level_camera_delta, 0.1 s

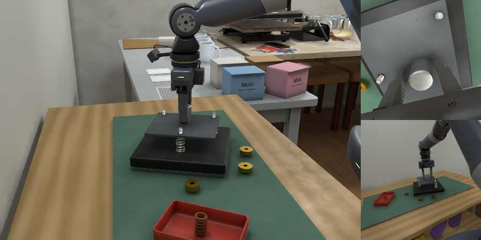R 11 327 869, 1 100 1, 18 -1 98, 46. Base. Camera 444, 0 37 93, 100 0 0

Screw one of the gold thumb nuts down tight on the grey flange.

R500484500500500500500 B500500500
